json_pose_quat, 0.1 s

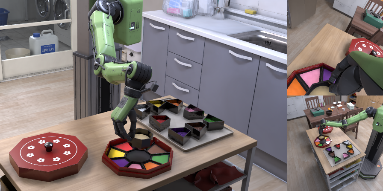R 577 -551 102, 21 17 -96, -29 -93 -23, 0, tips 15 39 125, 24 54 125, 6 53 125, -10 43 56. Base. Camera 1363 -1515 788, -56 73 -39, 78 62 5
{"arm": {"position": [0.577, -0.551, 0.102], "rotation": [0.102, -0.978, 0.155, -0.091], "gripper": 0.000, "thumb": [0.015, 0.039, 0.125], "index": [0.024, 0.054, 0.125], "middle": [0.006, 0.053, 0.125], "ring": [-0.010, 0.043, 0.056]}, "base": [0.000, 0.000, 0.000]}

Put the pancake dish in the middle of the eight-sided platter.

{"arm": {"position": [0.578, -0.550, 0.100], "rotation": [0.099, -0.981, 0.138, -0.088], "thumb": [0.015, 0.050, 0.121], "index": [0.023, 0.050, 0.123], "middle": [0.006, 0.046, 0.122], "ring": [-0.010, 0.042, 0.057]}}
